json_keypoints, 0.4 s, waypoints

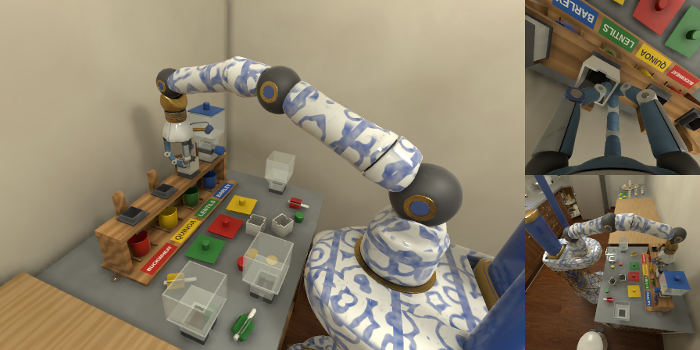R 682 -152 189, -1 -7 -100, 3 100 -7, 0, tips 0 -9 146, 5 4 146, -6 5 145. Base. Camera 211 476 609, 27 -82 -51, -93 -35 7
{"arm": {"points": [683.5, -142.9, 308.8, 682.0, -161.6, 189.8, 682.6, -141.7, 188.4], "thumb": [0.0, -9.3, 146.2], "index": [5.0, 4.2, 145.5], "middle": [-6.1, 4.6, 144.8]}, "base": [0.0, 0.0, 0.000]}

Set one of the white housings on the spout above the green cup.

{"arm": {"points": [683.8, -142.9, 298.2, 682.5, -163.3, 179.4, 683.2, -140.1, 177.7], "thumb": [0.0, 5.7, 137.8], "index": [-10.5, -6.6, 133.7], "middle": [9.1, -5.6, 134.0]}, "base": [0.2, 0.0, 0.000]}
